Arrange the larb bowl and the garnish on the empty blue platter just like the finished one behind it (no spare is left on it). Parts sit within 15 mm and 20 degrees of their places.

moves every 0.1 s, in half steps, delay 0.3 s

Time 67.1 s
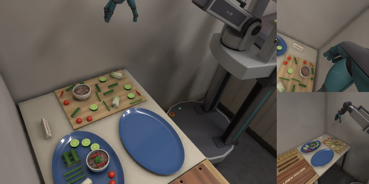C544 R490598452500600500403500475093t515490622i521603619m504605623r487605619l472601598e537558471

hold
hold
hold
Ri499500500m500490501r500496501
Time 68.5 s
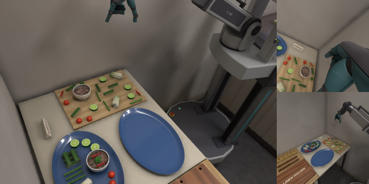C544 R490598452500600500403500475065t515490622i516603619m506538590r491532583l481533575e537558471

R420502555501496498500t500510500i500490502
R419514557501494498500t500511500i500490502
R429542550500494500500t500511500i500494501
R443568541500496500500t500510500i500495501
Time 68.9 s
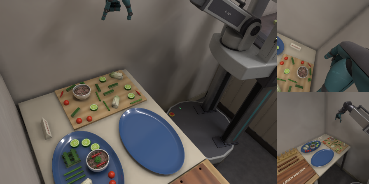C544 R481598459500600500404500474053t515498622i515596621m506536587r491531579l482533571e526557478

R459588530500496500500t500508500i500494501
R472598520500494500500t500506500i500491501
R480602515500494500500t500505500i500490501
R485602511501494498500t500504500i500489500
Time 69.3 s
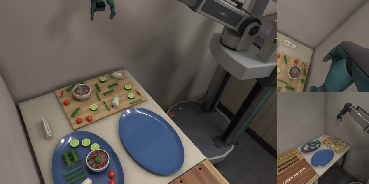C544 R468606468502600501405502470038t515509622i515588622m506536587r491531579l482532571e515564484

R485604509501494498500t500505500i500490500
R488604508500494500500t500506500i500494500
R491604507500494500500t500506500i500495500
R493604506501494498500t500506500
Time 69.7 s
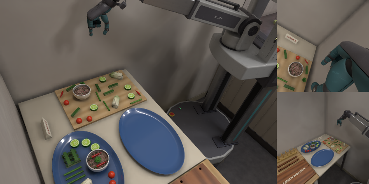C544 R463631471503600501406503465023t515517622i515575623m506536587r491531579l482532571e510587489

R494604504501494498500t500504499i500491499m500500499r500500498l501500499
R494604504501494498500t500500499i499500500m500500499r500500499l501500500
R497604503500494500500t500502500m500500501
R497604501500494500500i500504500m500500501l500500501
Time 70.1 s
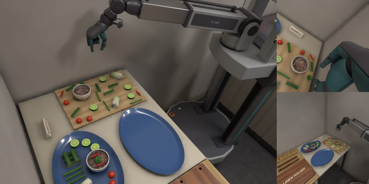C544 R461654472504600501408504461013t515524622i515568623m506536587r491531579l482532571e507607491

R497604501500494500500
R497600503501496498500
R497592501501496498500
R499570502
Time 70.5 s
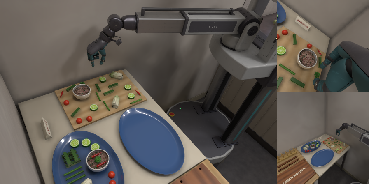C544 R460674473504600502410505457011t515526622i515568623m506536587r491531578l482532570e506621491

R499536502
R499510502
hold
hold
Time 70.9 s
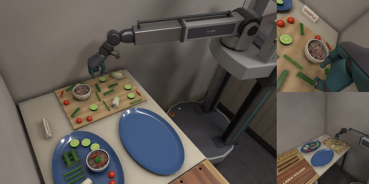C544 R460694473505600502411506454011t515527622i515569623m506536587r491531578l481532571e505639492

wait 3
R497498501
hold
hold
R501534503
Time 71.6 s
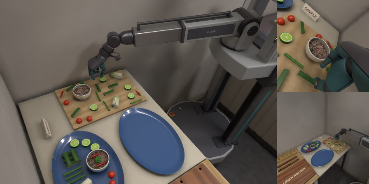C544 R460694473505600502411505455011t515527622i515569623m506536587r491531578l481532571e505639492

R503566503
R503574503
R501562503
R501536503
